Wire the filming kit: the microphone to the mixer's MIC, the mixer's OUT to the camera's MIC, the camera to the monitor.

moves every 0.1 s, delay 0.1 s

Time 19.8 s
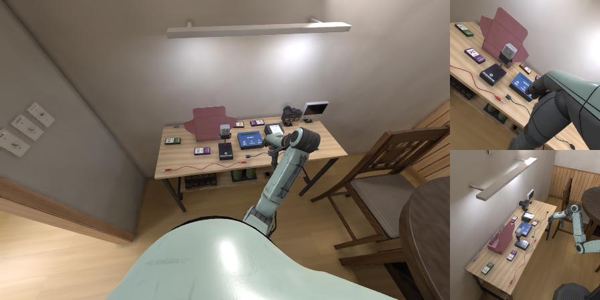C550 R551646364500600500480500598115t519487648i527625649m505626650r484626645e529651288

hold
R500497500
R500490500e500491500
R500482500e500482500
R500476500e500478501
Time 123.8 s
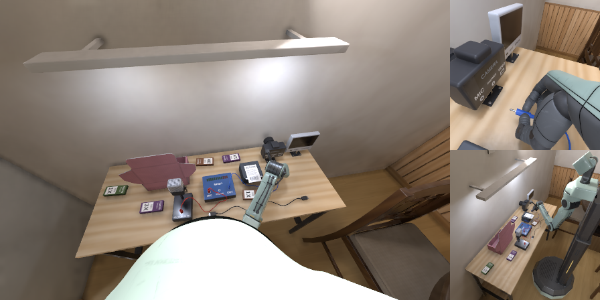C550 R571699375477589540597517518000t522541629i525565631m508554576r486552567e512662270

R498499506499501501500
R497499512498502500500
R496498520497503500500
R494498525496503500500
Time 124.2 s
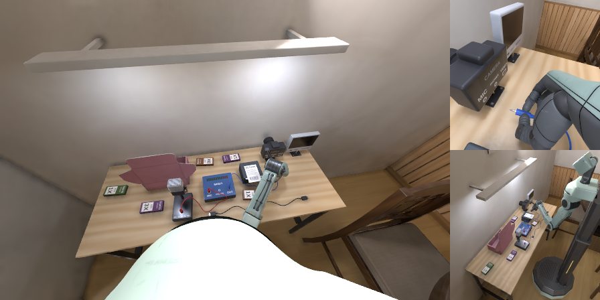C550 R570699378478589539597517516000t522541629i525565631m508554576r486552567e513662273

R495498522
R497499514i501495498
R499499507
R500499502
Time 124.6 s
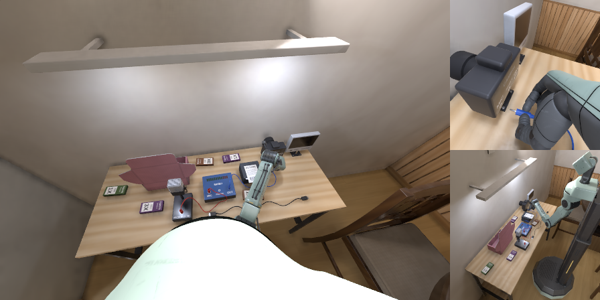C550 R568698386479591536598518513000t522541629i525565631m508554576r486552567e515658281

hold
hold
hold
R499499504500501500500
R499499508
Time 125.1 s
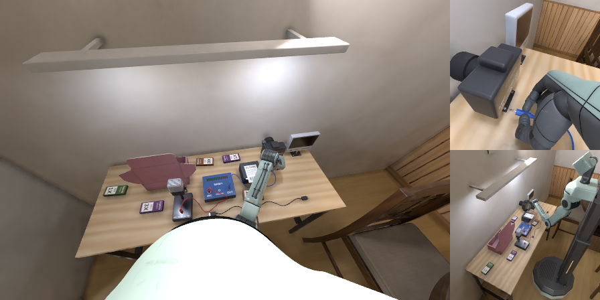C550 R568698387479591536598518513000t522541629i525566631m508554576r486552567e515658282

R499500509499501499500
R499501507
R499500506500501500500
R499499505
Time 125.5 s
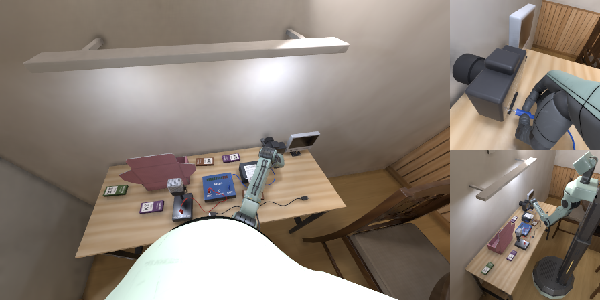C550 R568698390480591536598517511000t522541629i525566631m508554576r486552567e515657285

R499499504
R499500504
Ri501494497
Rt502507497i501493496r500500501
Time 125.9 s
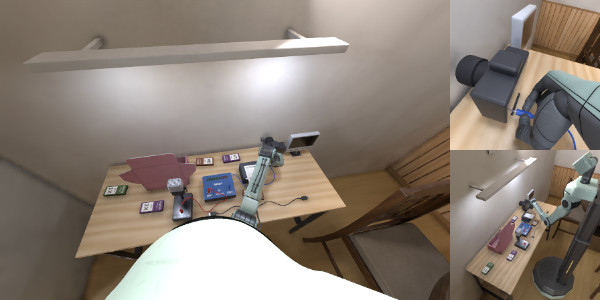C550 R567698393480591536598517511000t522541629i525566631m508554576r486552567e515656287

Rt502508497i501492496
Rt503509496i502491495
Rt503512495i502489494m500500501
R499500502t504518491i504484490
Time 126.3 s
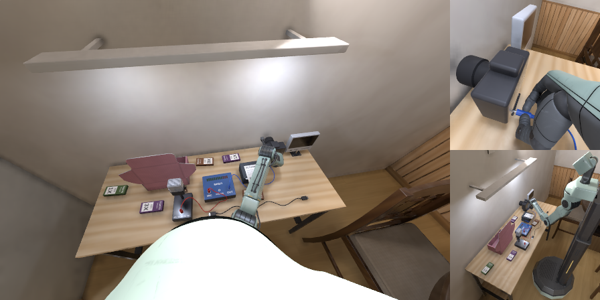C550 R567698393480591536598517511000t522541629i525565631m508554576r486552568e515656287

Rt504519490i504482489
R499500504t504520490i504481488
R499500505m500500499
R499500507
